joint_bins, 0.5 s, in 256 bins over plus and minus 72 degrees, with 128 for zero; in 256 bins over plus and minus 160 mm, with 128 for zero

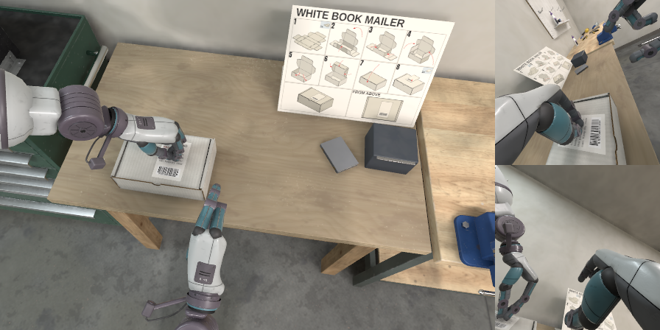R joints 0 32 -35 130 97 48 -79, 533 -124 1048, 94 6 -32, 33 -17 93, 46, tips 21 13 153, 21 104 155, 8 54 93. L joints 106 36 -122 99 91 -19 -1, 682 22 963, 5 -6 -100, -47 88 -8, 0, tips 20 -56 151, 30 -69 155, 5 -64 154. Torso joints 555. Base. Camera 303 -221 1698, 46 5 -89, 15 -99 2

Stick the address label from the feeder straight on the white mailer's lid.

128 130 128 128 128 129 129 104 128 128 128 128 128 128 128 128 128 126 132 132 138 108 123 146 0 128 137 129 128 122 128 128 121 129 128 128 128 128
